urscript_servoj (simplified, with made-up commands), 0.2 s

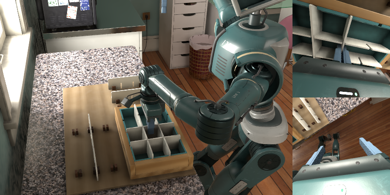R joints 144 55 -106 101 -54 113 -135, 360 -280 325, 0 0 -100, 6 -100 0, 110. L joints 104 66 -102 125 -85 87 -104, 367 262 65, 0 0 -100, 32 -95 0, 3. Torso joints 390. Base. Camera 286 1167 773, 9 -84 -54, -99 -11 0
right: servoj([2.5109, 0.9669, -1.8441, 1.7608, -0.9478, 1.9651, -2.3532])
right: rq_move(0)
left: servoj([1.8121, 1.1555, -1.7801, 2.1773, -1.4896, 1.5270, -1.8073])
left: rq_move(247)
set_torso([0.390])
set_base([0.000, 0.000, 0.0000])

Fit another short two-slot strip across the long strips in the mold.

left: rq_move(222)
